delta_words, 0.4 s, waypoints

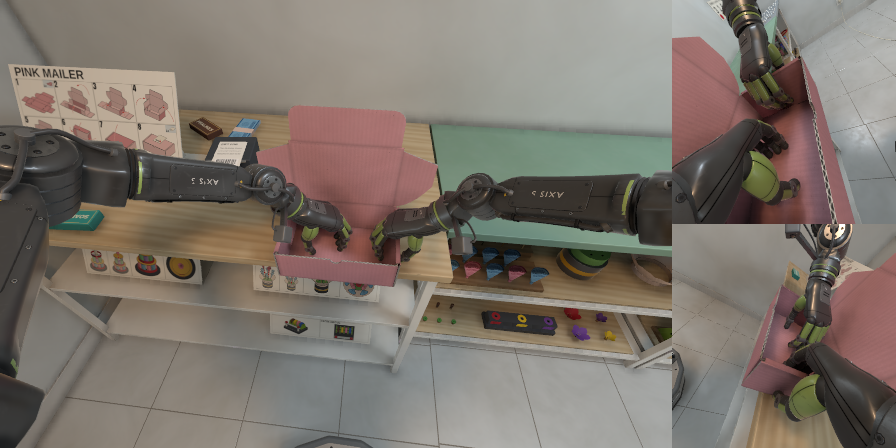R 121 546 395, -10 99 -5, -94 -8 32, 23, tips 16 34 122, 21 70 125, 4 74 126, -12 78 122, -27 82 109. L -22 556 428, 0 100 0, -97 0 -24, 46, tips 15 -17 124, 21 -78 125, 4 -78 125, -13 -78 121, -27 -80 109. Base. Head 7 48. Camera 573, 0 74 67, 100 0 0

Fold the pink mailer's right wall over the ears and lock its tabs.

R right 2 down 2 away 2 tipaway 0 close 20t503523490i500485496m500487496r500495499l500500500 L left 3 down 13 near 2 tipaway 0 open 1t498501500i501500500m499499500r500500500l500500500 B500500500
